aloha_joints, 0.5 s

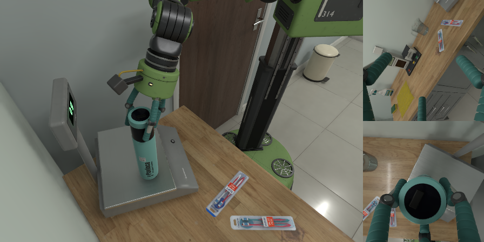R joints 43 87 -35 91 -111 82 22, 449 -602 1092, 27 -31 -91, -35 -91 21, 58. L joints 10 14 5 133 -108 89 -59, 427 74 1109, 38 -85 -38, -88 -20 -43, 102. Torso joints 816. Camera 807 -554 1490, -68 7 -73, 9 100 2
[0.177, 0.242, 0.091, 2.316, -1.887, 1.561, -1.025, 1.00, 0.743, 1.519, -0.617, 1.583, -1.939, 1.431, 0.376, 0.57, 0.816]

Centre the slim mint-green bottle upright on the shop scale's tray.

[0.179, 0.242, 0.092, 2.314, -1.886, 1.562, -1.024, 1.00, 0.727, 1.792, -0.850, 1.591, -1.707, 1.146, 0.267, 0.48, 0.816]
